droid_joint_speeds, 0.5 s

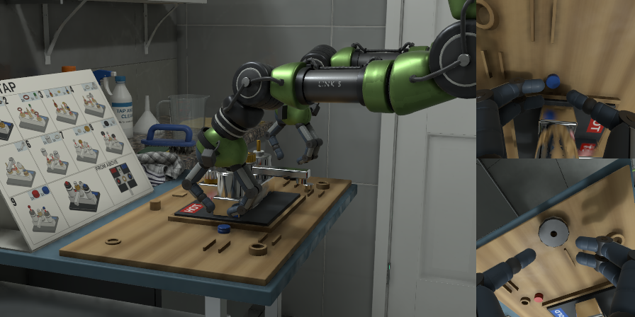R joints 6 -9 97 -13 -50 -158, 465 -277 55, 0 1 -100, -93 38 0, 49, tips 0 -34 131, 12 33 132, -12 33 132. L joints -14 -7 94 -12 -48 -160, 469 139 45, 0 0 -100, 100 0 0, 26, tips 0 22 129, 12 -22 131, -12 -21 130. Torso joints 821. Base. Camera 52 1174 379, 34 -92 -21, -94 -35 0

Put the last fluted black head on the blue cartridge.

[0.02, 0.00, -0.01, 0.02, 0.02, -0.04, 0.61, 0.000, 0.000, 0.000, 0.000, 0.000, 0.000, 0.000, 0.000, 0.000, 0.00, 0.00, 0.00, 0.00, 0.00, 0.00, 0.79, 0.000, 0.000, 0.000, 0.000, 0.000, 0.000, 0.000, 0.000, 0.000, 0.000, 0.000, 0.000, 0.000]
